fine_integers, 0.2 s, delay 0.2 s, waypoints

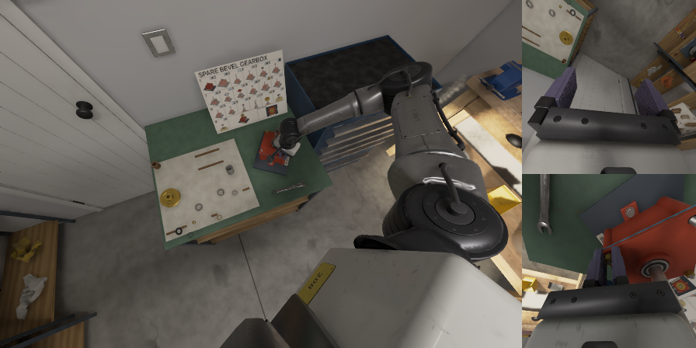R 392 -381 928, 0 0 -100, 98 19 0, 12. L 486 395 1433, 0 0 -100, 0 100 0, 94. Base. Head -45 68. Camera 200 -40 1626, 26 -26 -93, -71 -71 0
39226,-38122,92845,20035,24191,-7,1200,48645,39484,143256,-5,31412,-1,9400,0,0,0,-7842,11874

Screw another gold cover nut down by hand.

39252,-38035,92883,28390,13456,-8,710,48626,39467,143264,-6,31412,2,9400,2,-13,4,-7838,11874
